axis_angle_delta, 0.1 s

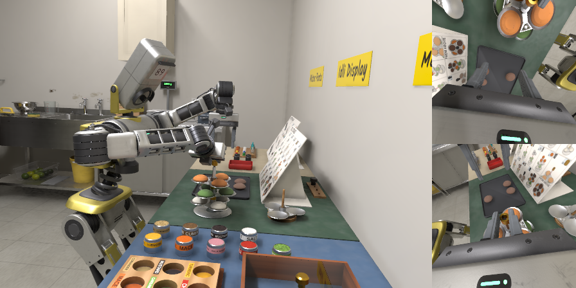R 415 -78 192, 3 88 -47, 100 -3 0, 20. L 411 55 221, 0 0 -100, -98 -18 0, 66. Base. Camera 688 -1154 441, -24 96 -17, 97 25 4

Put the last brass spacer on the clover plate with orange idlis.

right position: 0.0 0.0 -2.1; gripper: 0.0
left position: 0.0 0.0 0.0; rotation: 0.10 0.66 -0.74 0.1
base: 0.0 0.0 0.0
